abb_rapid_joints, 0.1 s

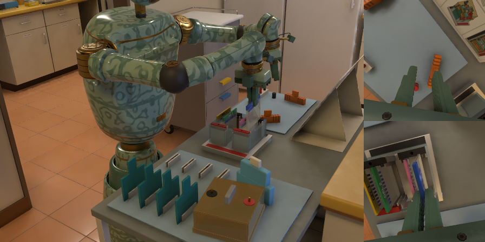R joints 98 3 -79 75 -131 115 -55, 519 55 190, 0 12 -99, 100 -2 -1, 4. L joints 74 59 -49 114 129 -142 -43, 484 335 190, 14 10 -98, 58 -81 0, 24. Torso joints 261. Base. Camera 1043 -1094 725, -53 73 -43, 82 57 -5
T_ROB_R: MoveAbsJ [98.3,2.9,-79.0,75.0,-131.1,114.7,-55.1], vmax, fine, tool0;
T_ROB_R: g_MoveTo 4.3;
T_ROB_L: MoveAbsJ [73.6,59.1,-48.7,114.4,129.0,-142.3,-43.2], vmax, fine, tool0;
T_ROB_L: g_MoveTo 23.6;
Set_torso [261.1];
Set_base [0.0,0.0,0.0];

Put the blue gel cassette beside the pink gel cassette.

T_ROB_R: MoveAbsJ [97.9,3.1,-78.9,75.5,-131.2,114.3,-54.9], vmax, fine, tool0;
T_ROB_R: g_MoveTo 0.3;
Set_base [0.2,0.2,0.0];
